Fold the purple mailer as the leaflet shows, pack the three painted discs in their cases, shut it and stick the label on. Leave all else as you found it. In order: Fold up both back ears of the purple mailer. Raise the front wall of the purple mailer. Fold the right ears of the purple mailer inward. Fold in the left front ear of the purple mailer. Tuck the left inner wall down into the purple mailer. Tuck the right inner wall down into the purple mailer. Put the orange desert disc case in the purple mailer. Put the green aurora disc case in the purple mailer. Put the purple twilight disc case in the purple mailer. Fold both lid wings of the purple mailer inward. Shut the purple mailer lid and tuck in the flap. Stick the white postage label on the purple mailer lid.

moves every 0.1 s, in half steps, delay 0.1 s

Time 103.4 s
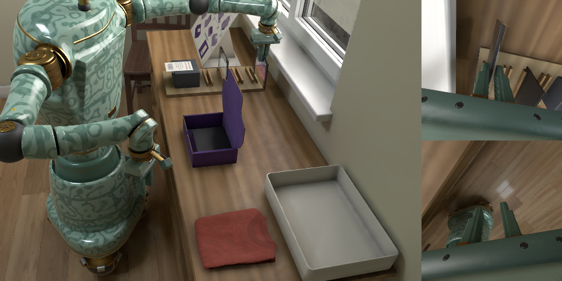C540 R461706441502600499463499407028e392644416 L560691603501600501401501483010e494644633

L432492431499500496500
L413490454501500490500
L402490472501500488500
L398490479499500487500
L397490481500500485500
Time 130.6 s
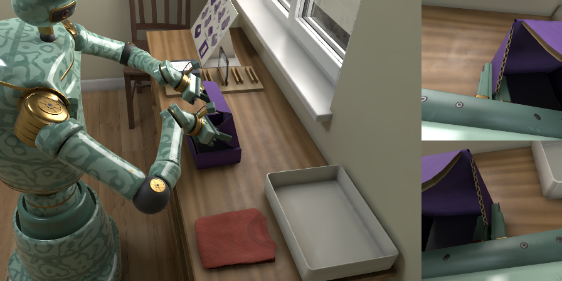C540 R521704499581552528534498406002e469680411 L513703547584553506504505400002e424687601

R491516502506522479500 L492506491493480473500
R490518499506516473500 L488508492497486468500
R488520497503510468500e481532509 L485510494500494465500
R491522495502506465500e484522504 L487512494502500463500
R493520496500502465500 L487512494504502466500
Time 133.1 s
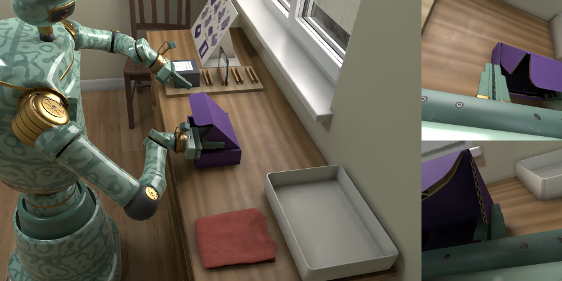C540 R517710500598512518517503402002e461694417 L489692556577564496511481402002e410680616

L515460475486508534500
L517464470486508534500
L517472461485510531500
L517478455485510531500
L518486453487508532500
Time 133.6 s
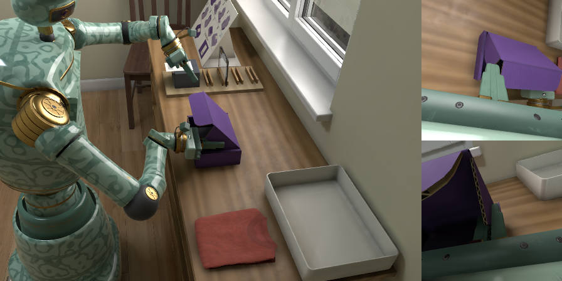C540 R517710500598512518517503402002e461694417 L494681548554582480509471405000e425668612

L517494449487508532500
L515500446487508530500
L515504446487508530500
L514514450486508527500
L512524458489506524500
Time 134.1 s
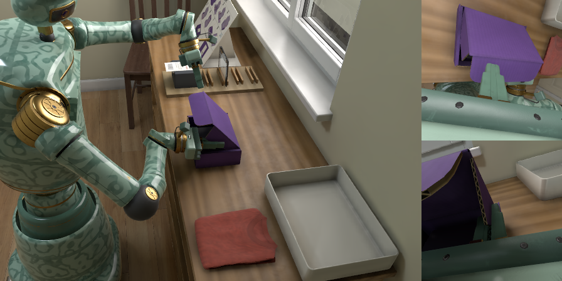C540 R517710500598512518517503402002e461694417 L499680532523590464512461409000e441661597

L505518474494504513500
L500504492497502503500
hold
hold
hold
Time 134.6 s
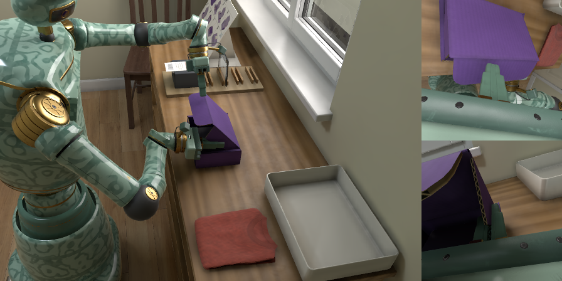C540 R517710500598512518517503402002e461694417 L500683527514590459513458410000e442662594

hold
L502500501
L502502501
hold
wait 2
L506512500
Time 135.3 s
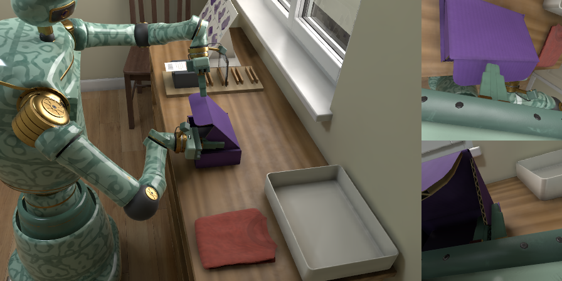C540 R517710500598512518517503402002e461694417 L501684528514590459513458410000e442662594

R500504500499500502518 L513524498502502501500
R498504499 L509516496
R488500497
R454492493498502499500 L500504500
R422490488e472526488
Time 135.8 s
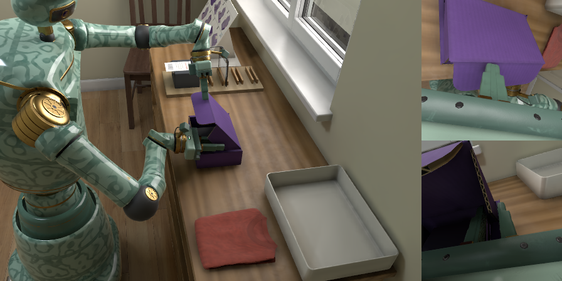C540 R516710499598512518518503402020e461695417 L502686527513591460513458410000e443663593

R408490486e468528487
R416488482500498500500
R457486463497494510500 L494508500
R501486440496490520496 L488514499
R519486435497486526500e512428408 L486518498
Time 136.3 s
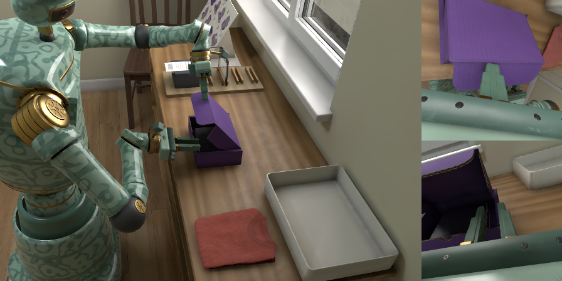C540 R497707491596518520520502402020e453696405 L501687527514591460512458410000e442664593

R523482440496484528494e513412410 L484520498
R534478454495484532500 L486520498
R542474468495484532497 L486520498
R549472489497482532500 L486520498
R552472507497482532500 L488520499
